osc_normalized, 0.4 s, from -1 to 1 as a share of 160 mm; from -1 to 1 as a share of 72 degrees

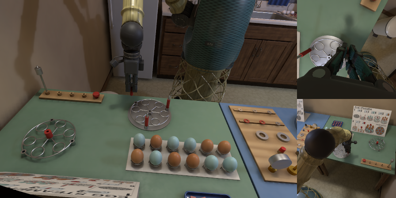R 729 -257 106, 0 -1 -100, -91 -41 0, 8. Base. Camera 1285 32 541, -73 -27 -62, -39 92 6

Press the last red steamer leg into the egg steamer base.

[-0.042, 0.108, -0.144, 0.007, -0.002, 0.000, 1.00, 0.000, 0.000, 0.000]
